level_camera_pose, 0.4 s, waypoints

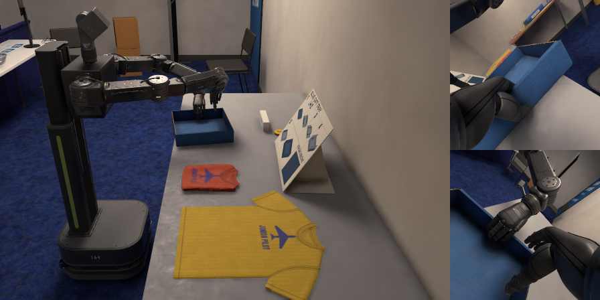R -52 708 1835, 0 100 0, -18 0 98, 77, tips 12 -6 105, 17 85 105, 3 82 106, -11 85 103, -23 84 88. L -145 791 1890, -1 99 -16, -1 16 99, 3, tips 14 -41 102, 17 -57 105, 3 -56 104, -10 -54 101, -23 -54 92. Base. Camera 808, 0 46 89, 100 -1 0
R487677709500600500482500598077t500500500i500500500m500500500r500500500l500500500 L464698722499599484499516599003t500500500i500500500m500500500r500500500l500500500 B500500500

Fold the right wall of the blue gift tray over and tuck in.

R484676702500600500482500598078m500502499l500501500 L464698722499599484499516599000t503472481i500518494m500507497r500504499
